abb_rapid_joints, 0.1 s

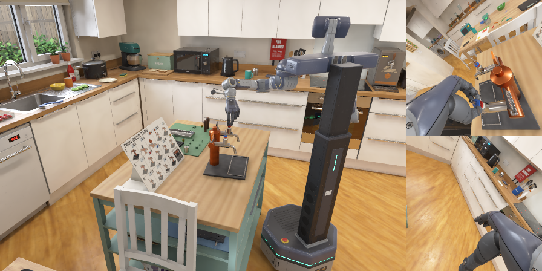R joints 95 24 -43 122 46 -105 -24, 330 -405 255, 0 0 -100, 100 0 0, 96, tips 15 -12 123, 21 106 124, 4 106 125, -13 107 122, -28 104 102. L joints -3 70 85 106 -106 -84 64, 179 504 258, -2 0 -100, 97 -24 -2, 12, tips 15 -32 124, 24 -58 125, 6 -60 125, -10 -42 56, -22 -42 51. Torso joints 688. Base. Camera -1194 1183 877, 85 -32 -42, -35 -94 0
T_ROB_R: MoveAbsJ [94.7,24.1,-43.1,122.5,45.9,-105.4,-23.8], vmax, fine, tool0;
T_ROB_R: g_MoveTo 96.0;
T_ROB_R: Set_thumb [15.0,-12.0,123.1];
T_ROB_R: Set_index [21.1,105.6,124.2];
T_ROB_R: Set_middle [4.0,106.3,125.3];
T_ROB_R: Set_ring [-12.5,106.7,121.6];
T_ROB_R: Set_little [-28.1,104.4,102.2];
T_ROB_L: MoveAbsJ [-2.6,70.3,84.8,105.9,-106.4,-83.6,63.9], vmax, fine, tool0;
T_ROB_L: g_MoveTo 11.9;
T_ROB_L: Set_thumb [15.0,-32.2,124.2];
T_ROB_L: Set_index [24.3,-57.8,125.5];
T_ROB_L: Set_middle [6.1,-60.2,125.1];
T_ROB_L: Set_ring [-10.5,-42.4,56.0];
T_ROB_L: Set_little [-21.8,-41.6,51.2];
Set_torso [687.7];
Set_base [0.0,0.0,0.0];

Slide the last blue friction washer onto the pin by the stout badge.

T_ROB_L: MoveAbsJ [-2.8,69.2,85.8,105.6,-105.2,-83.3,64.6], vmax, fine, tool0;
T_ROB_L: g_MoveTo 0.0;
T_ROB_L: Set_thumb [17.2,-44.0,120.5];
T_ROB_L: Set_index [22.2,-50.9,123.8];
T_ROB_L: Set_middle [6.0,-55.3,123.2];
T_ROB_L: Set_ring [-10.7,-42.7,55.6];
T_ROB_L: Set_little [-21.3,-41.7,51.8];
Set_base [0.1,-0.2,0.0];
